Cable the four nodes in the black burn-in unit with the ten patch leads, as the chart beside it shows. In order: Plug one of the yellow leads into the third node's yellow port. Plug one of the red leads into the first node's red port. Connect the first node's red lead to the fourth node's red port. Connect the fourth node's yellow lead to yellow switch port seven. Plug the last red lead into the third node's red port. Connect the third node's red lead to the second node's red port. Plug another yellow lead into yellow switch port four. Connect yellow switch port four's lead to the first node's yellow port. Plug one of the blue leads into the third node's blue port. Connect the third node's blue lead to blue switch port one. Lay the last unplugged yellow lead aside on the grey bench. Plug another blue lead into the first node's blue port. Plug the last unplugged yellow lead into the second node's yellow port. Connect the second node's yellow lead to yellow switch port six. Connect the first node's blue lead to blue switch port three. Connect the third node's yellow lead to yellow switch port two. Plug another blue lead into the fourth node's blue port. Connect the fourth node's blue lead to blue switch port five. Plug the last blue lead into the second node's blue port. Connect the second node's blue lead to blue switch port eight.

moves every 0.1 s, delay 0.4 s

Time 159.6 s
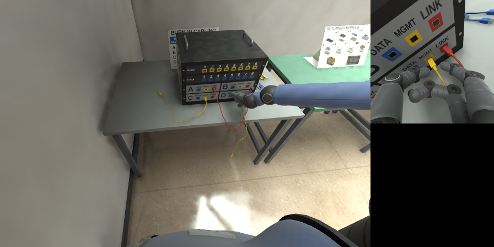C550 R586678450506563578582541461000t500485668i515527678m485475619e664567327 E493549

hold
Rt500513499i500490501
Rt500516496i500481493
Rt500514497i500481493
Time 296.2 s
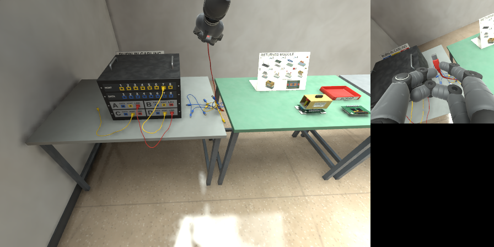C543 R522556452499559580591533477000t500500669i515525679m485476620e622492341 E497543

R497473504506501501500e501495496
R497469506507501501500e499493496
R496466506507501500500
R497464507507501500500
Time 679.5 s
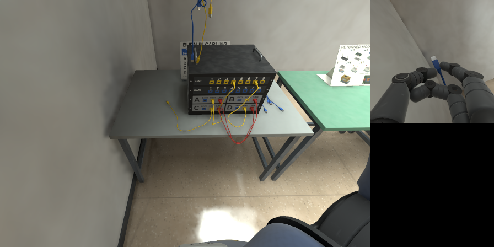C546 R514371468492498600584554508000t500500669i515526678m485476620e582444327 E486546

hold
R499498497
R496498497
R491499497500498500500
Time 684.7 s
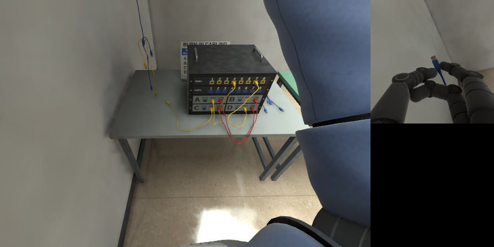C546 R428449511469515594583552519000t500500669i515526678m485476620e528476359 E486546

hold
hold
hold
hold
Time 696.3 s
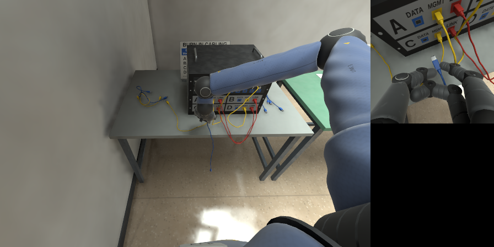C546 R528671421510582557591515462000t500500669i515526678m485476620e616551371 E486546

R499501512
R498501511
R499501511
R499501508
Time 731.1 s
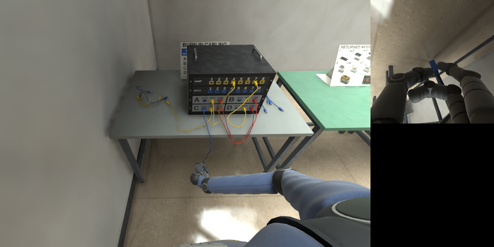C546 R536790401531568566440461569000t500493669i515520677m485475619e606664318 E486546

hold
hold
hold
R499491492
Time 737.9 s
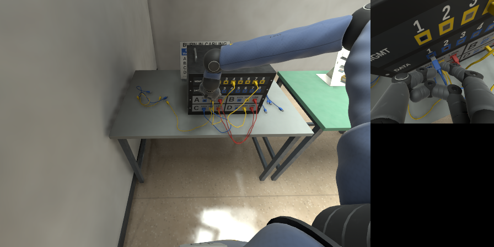C546 R534645441510576565588523459000t500500669i515526678m485476620e622534366 E486546

hold
hold
hold
R499498500
R499498501
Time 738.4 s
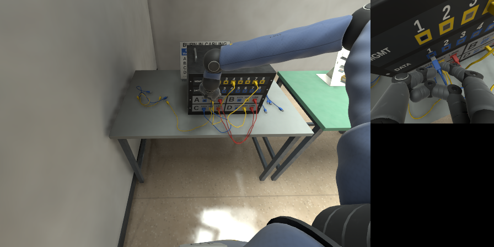C546 R533645441510575565588523459000t500500669i515526678m485476620e622534366 E486546

R499498502
R499498502
R499498501
R499498501500500501500
R499498501500500502500
R500498501500500502500
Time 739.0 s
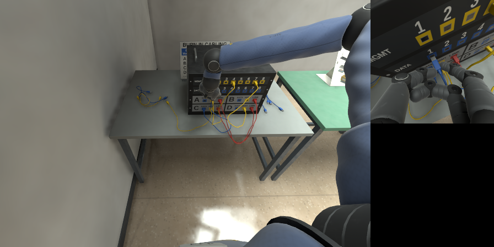C546 R533645442510576565588523459000t500500669i515526678m485476620e622534366 E486546

R499497501500500502500
R499497502
R499498502500500498500
R498499501501500496500
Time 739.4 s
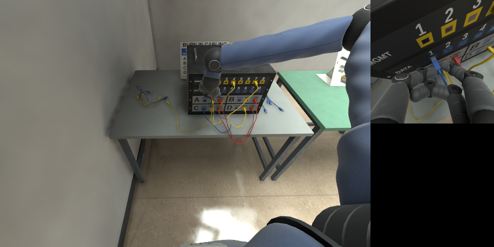C546 R533645443509576565588525459000t500500669i515526678m485476620e623534366 E486546

R498499501501500495500
R499499501500500496500
hold
hold
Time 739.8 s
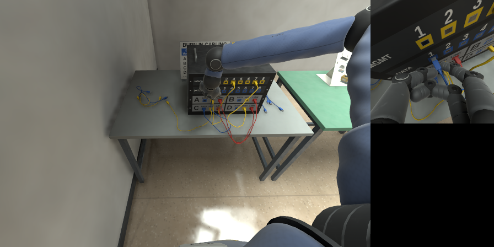C546 R533645444509576564588525459000t500501668i515527678m485476620e623534366 E486546

R500498501501500502500
R499497501501500503500
hold
R499498500500499501500
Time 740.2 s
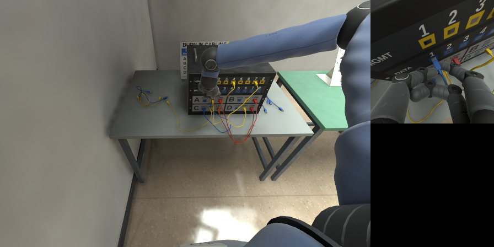C546 R533645444512576564589521459000t500501668i515527678m485476620e619534368 E486546

hold
hold
hold
R499498502
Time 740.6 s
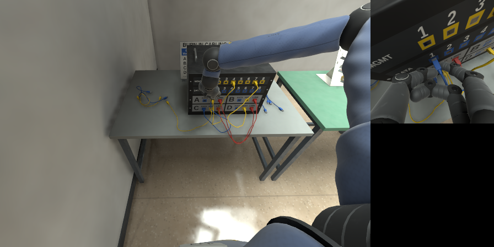C546 R533645444510575565588523459000t500501668i515527678m485476620e621534367 E486546

R498498505
R498498507
R498498508
R499499508
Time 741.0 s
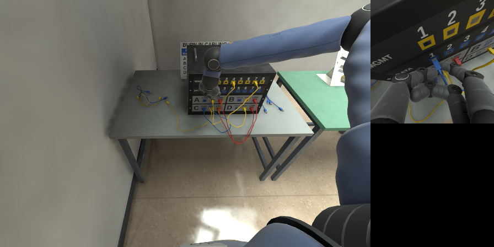C546 R533645444510576565588524459000t500501668i515527678m485476620e622534367 E486546

R499499507
R499499507
R498498506
R499498506
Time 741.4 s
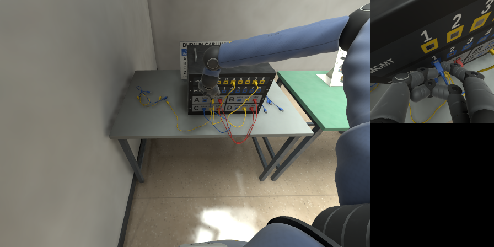C546 R533645447510576565588524459000t500503666i515529678m485476620e621535367 E486546

R499499504
R500499501t500493500
R501499498t500489501
R501499496t500489501
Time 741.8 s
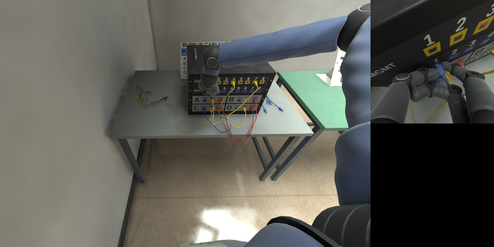C546 R532645449510576564588524459000t500504666i515530679m485476620e620535368 E486546

R499498494t500491500
Rt500499497
Rt500509494
Rt500511497
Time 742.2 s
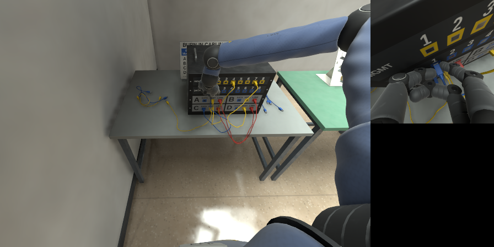C546 R533645448510576564588523458000t500496666i515524677m485475619e621535367 E486546

Rt500515497
R496497496500500500500t500501500i500507500
Rt500491500i500510499
Rt500489500i500510499
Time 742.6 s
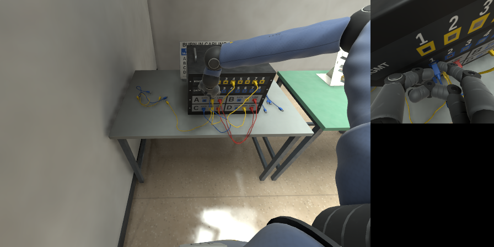C546 R534645447510576565588524459000t500494664i515521677m485475619e622535366 E486546

Rt500488500i500508499
Rt500494502i500499500
Rt500498502i500495501
Rt500501502i500493501
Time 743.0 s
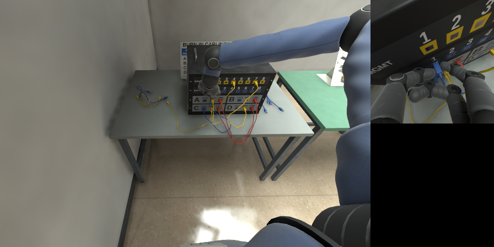C546 R533645447510576565588524459000t500492665i515529677m485475619e622535367 E486546

Rt500501502
hold
hold
R499498496504503501500i500498500
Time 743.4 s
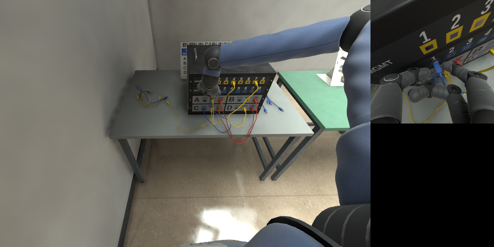C546 R533645447510576565588524459000t500484667i515530678m485475619e622535367 E486546

R499498494507505503500i500497500
R499499492509506504500
R499499492509507504500
R499499492509507504500e494505504
R498499493509506504500
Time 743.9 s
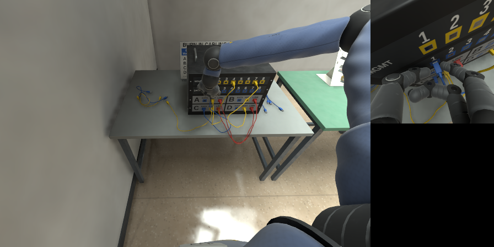C546 R533645446510574566587525458000t500485669i515527678m485475619e622535367 E486546

R498498494506504502500i500500499
Ri500501500
hold
R500499499500500500500
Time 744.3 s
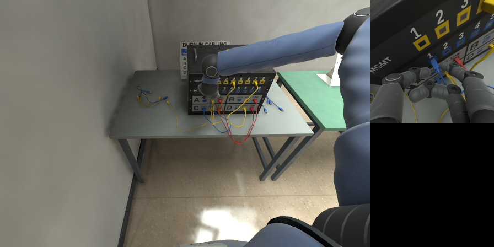C546 R533645444513566574581536454000t500485669i515526678m485475619e620537368 E486546

hold
hold
Rt500513498i500489500
Rt500517496i500481493
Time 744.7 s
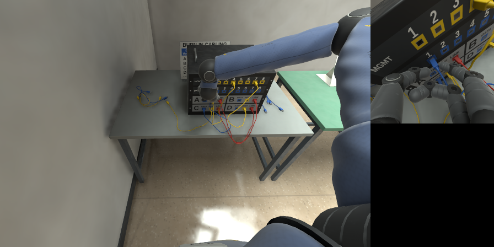C546 R533645443514563577579540453000t500485669i515526678m485475619e618538369 E486546

Rt500514497i500481493
Rt500507498i500481493
Rt500513492i500482493
Rt500515491
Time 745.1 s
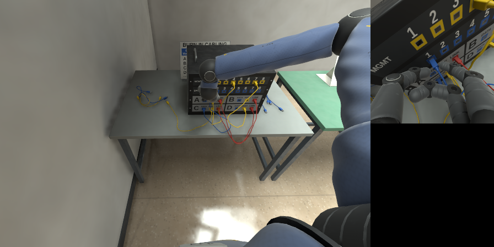C546 R534645443514563577579540453000t500487668i515525678m485475619e619538369 E486546

Rt500517490
Rt500518489
Rt500518489
hold
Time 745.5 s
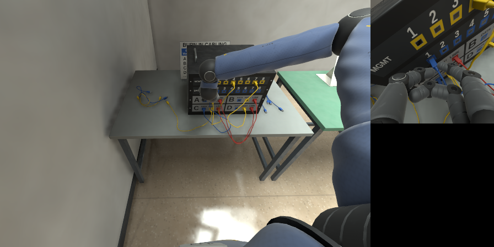C546 R534645443514563577579540453000t500496668i515521678m485475619e619538369 E486546

hold
R499498501
R498498503
hold
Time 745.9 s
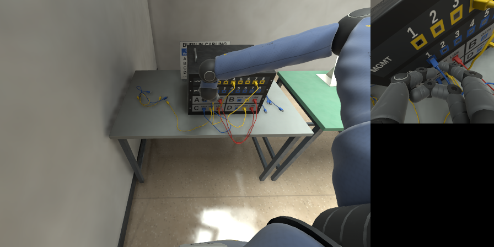C546 R534645443514563577579540453000t500500667i515524678m485475619e619538369 E486546

hold
hold
R499499504
R499499506
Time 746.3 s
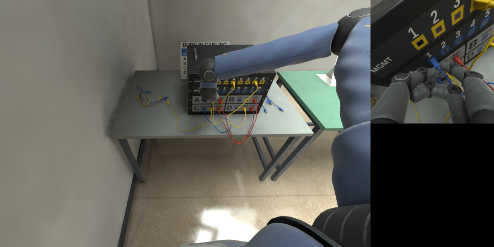C546 R533645444514563576579540453000t500501667i515526678m485476619e618538370 E486546

R499498506t500498499
Rt500495499
Rt500493500
Rt500495499
R497498502t500501497
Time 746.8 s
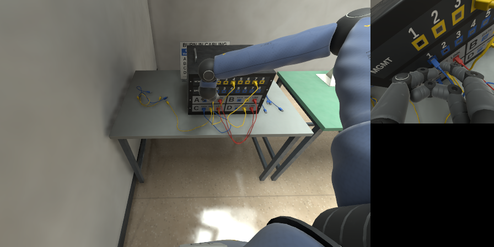C546 R533645444514563576578540452000t500503666i515527678m485476620e618538370 E486546

R498498496t500507494
R499497491
R499497491
Rt500515496
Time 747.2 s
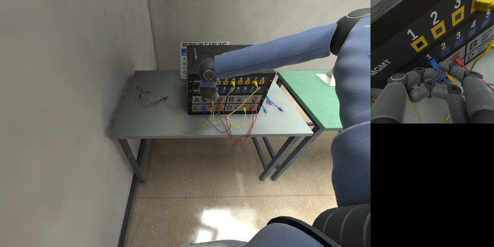C546 R534645445515563576578540452000t500495666i515522677m485475619e618539370 E486546

Rt500516495
Rt500510498
Rt500507497i500487494
Ri500486494
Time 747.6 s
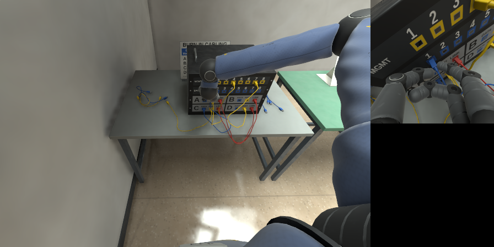C546 R534645443514563576579540453000t500494665i515519677m485475619e619539369 E486546

Rt500488508i500510499
Rt500483507
Rt500486504i500511499
Rt500488501i500515502
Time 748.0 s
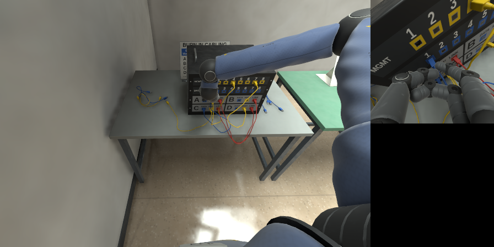C546 R534645443514563576578540453000t500504664i515516675m485476619e619539369 E486546

Rt500492500i500512503
Rt500497499i500508503
Rt500501499i500502502
hold
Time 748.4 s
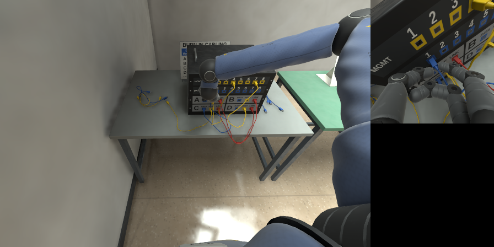C546 R534645443514563577579540453000t500491670i515524674m485475619e619539369 E486546

hold
hold
R499494492
R499489485
R499484476e499490499
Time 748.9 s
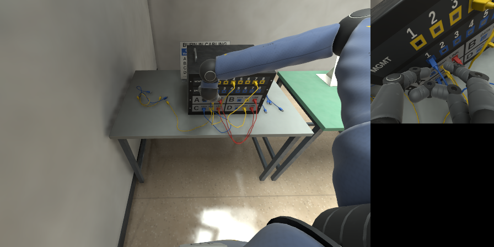C546 R534645443514563577579540453000t500486669i515535678m485475619e619539369 E486546

R498481470e493477500
R498481466e485465501
R499483465e479457501
R500488471e479460500
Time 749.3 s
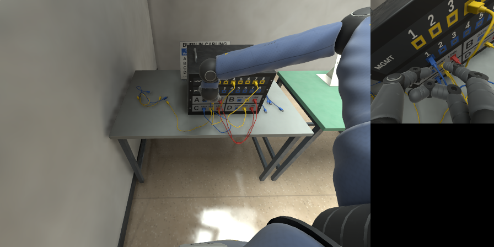C546 R534642439513563577579540453000t500486669i515535678m485475619e619537368 E486546

R500492479e481468500
R500496489e491481499
R500497496
hold
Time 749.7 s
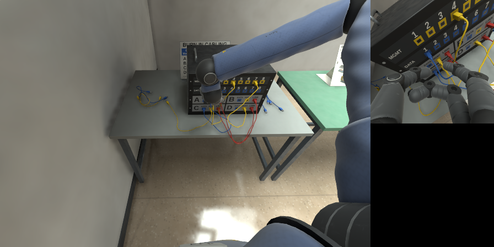C546 R534635425513562577579541454000t500487669i515535678m485475619e614523369 E486546

hold
Rt500491500i500488500
hold
Ri500488500
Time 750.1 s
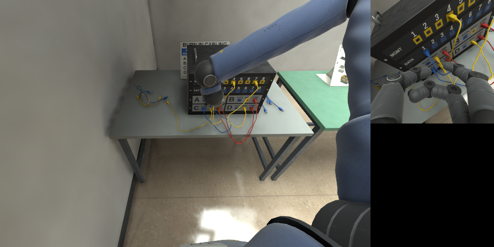C546 R535634422514563577579540453000t500487669i515534678m485475619e608514369 E486546

hold
hold
hold
hold
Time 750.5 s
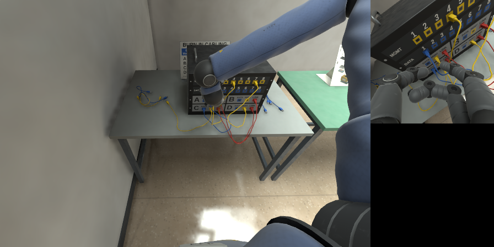C546 R534634422514563577579540453000t500479669i515525678m485475619e607513369 E486546

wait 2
R493491498500497500500
R485483498501494499500
R472476499501491499500
R458475501501489499500
R447482504500489499500e484495505
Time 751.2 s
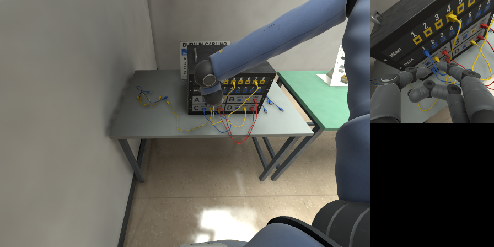C546 R535634422514563577579540453000t500478669i515521678m485475619e607513369 E486546

R440492507500490498500e470499512
R435497510500490498500e464503514
R435499511500491499500e463507514
R438499514500492500500e467508512
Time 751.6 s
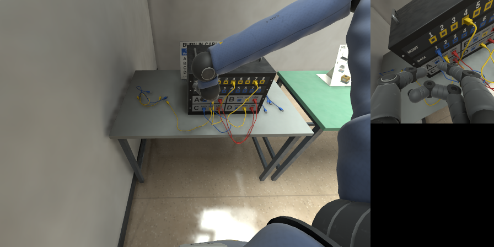C546 R523625422506562578584539463000t500478669i515521678m485475619e606510368 E486546

R440501517500492499500e468512512
R441504522500492499500e470514511
R443505527500493500500e471515510
R445507532500494500500e473517509
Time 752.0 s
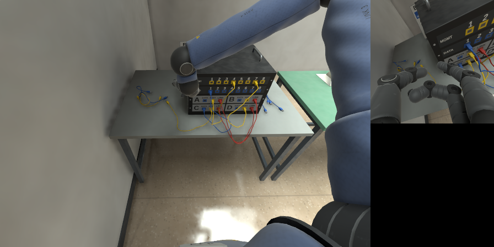C546 R501624426498562578589537473000t500478669i515521678m485475619e589509374 E486546

R449508535500494500500e474518508
R451511538500495500500e472520508
R452510540500495500500e470520507
R453511541500495500500e468521506
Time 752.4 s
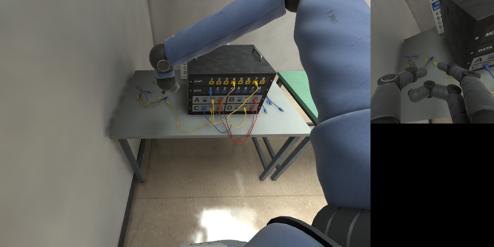C546 R472626437490563577592535483000t500478669i515521678m485475619e573513378 E486546

R453511542500495501500e465521505
R453511541500495501500e462522504
R453511541500496500500e459525502
R454514541500496500500
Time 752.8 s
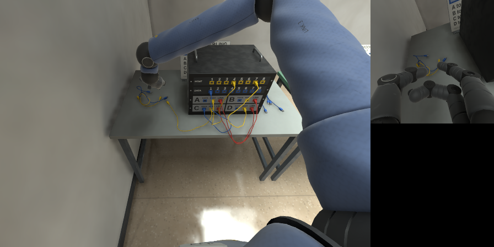C546 R451631453486564576594533489000t500478669i515521678m485475619e558519381 E486546

R455517541501496500500
R460526539501496500500
R466535535
R474541529501498501500
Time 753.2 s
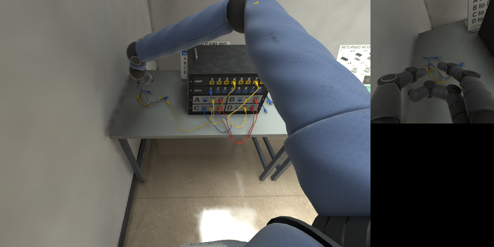C546 R430636471482565574594533495000t500478669i515521678m485475619e541528383 E486546

R481542522
R490535514
R496526508
R500512503
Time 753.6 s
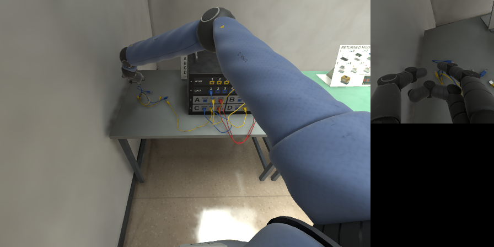C546 R414645486479566572595532499000t500478669i515520678m485475619e521543381 E486546

R501503500
hold
hold
hold
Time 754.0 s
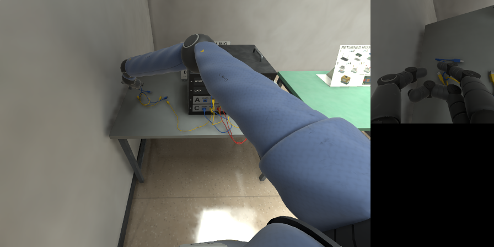C546 R407663494478565572595532500000t500478669i515520678m485475619e511557378 E486546

hold
R500499499
hold
hold
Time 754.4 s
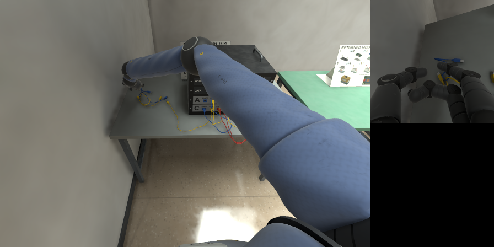C546 R407664495477565573594533500000t500478669i515520678m485475619e510558378 E486546

hold
R494504496
R487511494
R483517492500499499500
R483519492
R488521494
R494523496e489534492
